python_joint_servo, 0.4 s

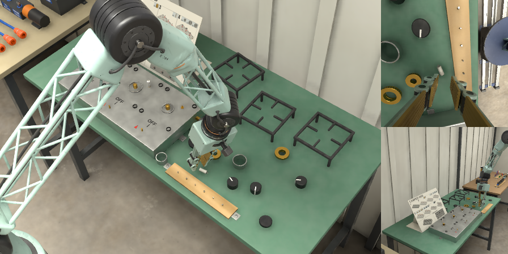R joints 17 45 111 26 36 -112, 700 -115 52, -6 29 -96, -95 28 15, 32. Torso joints 147. Camera 22 -810 1435, 43 46 -78, 67 -74 -6
arm.servo_j([0.299, 0.779, 1.940, 0.461, 0.623, -1.962])
arm.gripper.move(0.032)
torso.move(0.147)

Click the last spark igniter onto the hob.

arm.servo_j([0.334, 0.798, 1.909, 0.519, 0.704, -1.737])
